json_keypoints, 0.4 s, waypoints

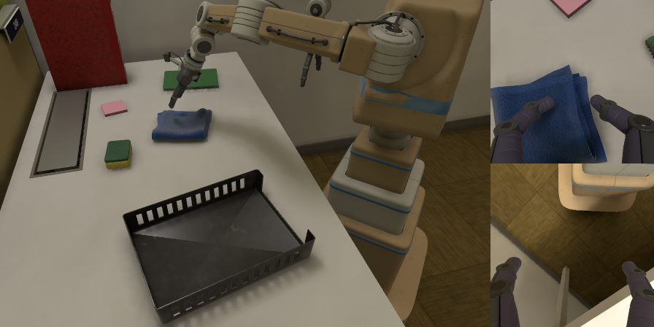R 335 -155 73, 0 0 -100, 0 100 0, 126, tips 0 -74 146, 0 74 147. L 643 235 75, 46 10 -88, 28 -96 4, 46, tips 0 31 146, 0 -31 147. Camera -76 1031 672, 39 -67 -64, -86 -50 0
{"right": {"points": [335.7, -154.5, 192.6, 335.5, -227.7, 72.7, 335.4, -81.6, 72.5], "thumb": [0.0, -74.4, 146.1], "index": [0.0, 73.7, 146.7]}, "left": {"points": [587.7, 223.6, 180.7, 651.9, 203.9, 75.8, 633.3, 267.0, 73.3], "thumb": [0.0, 31.4, 145.8], "index": [0.0, -31.0, 146.6]}}

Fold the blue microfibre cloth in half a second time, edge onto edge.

{"right": {"points": [335.3, -154.5, 192.7, 335.2, -227.7, 72.8, 335.1, -81.6, 72.6], "index": [0.0, 73.6, 146.8]}, "left": {"points": [587.8, 221.9, 129.1, 656.5, 215.4, 25.2, 639.6, 281.2, 32.3], "thumb": [0.0, 30.8, 145.8], "index": [0.0, -30.5, 146.6]}}
